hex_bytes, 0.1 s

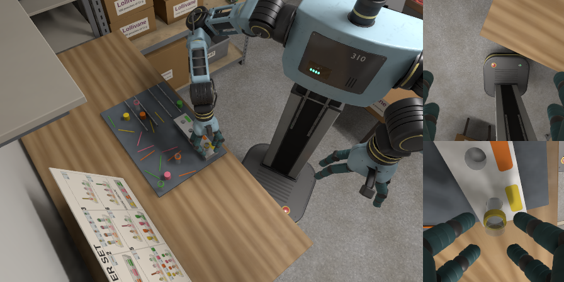R 23 896 530, 12 94 -32, 94 0 33, 36, tips 19 -25 131, 19 27 131, -19 22 130, -19 -22 130. L 333 594 270, 0 100 0, -88 0 48, 112, tips 19 66 131, 19 -66 131, -19 -66 131, -19 66 131. Base. Camera 965, 3 85 53, 100 -4 0

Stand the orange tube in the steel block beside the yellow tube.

800800800800800800B5C800800800800800800800800800800800800800800800800800800000800800800800800800800800800800800800800800800
